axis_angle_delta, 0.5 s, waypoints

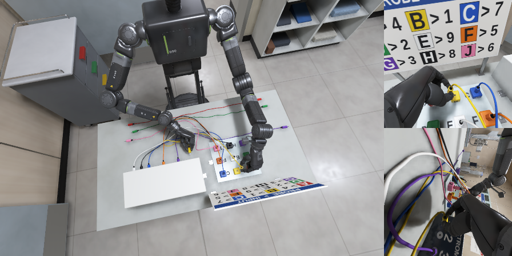R 522 -57 54, 84 -5 -54, 6 100 -1, 3, tips 15 33 124, 16 57 126, 6 45 63, -10 43 56, -22 42 51. L 683 192 98, 8 -49 -87, -99 -16 0, 1, tips 14 -36 124, 16 -60 125, 6 -45 63, -10 -43 56, -22 -42 51. Base. Camera 770 -48 1003, -36 3 -93, 19 98 -5

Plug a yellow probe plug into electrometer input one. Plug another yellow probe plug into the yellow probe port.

right position: 2.8 1.0 -0.9; rotation: 0.16 0.02 0.99 3.0; gripper: 0.0; thumb: 0.0 0.7 -0.2; index: 0.1 -0.9 -0.3; middle: 0.0 0.0 0.1; ring: 0.0 -0.1 0.1; little: 0.0 0.0 0.0
left position: 0.7 -1.3 -2.4; rotation: -0.98 -0.12 0.14 3.6; gripper: 0.0; thumb: 0.2 -0.8 -0.2; index: 0.1 0.6 -0.2; ring: 0.0 0.0 0.0; little: 0.1 0.0 0.1
base: 0.0 0.0 0.0
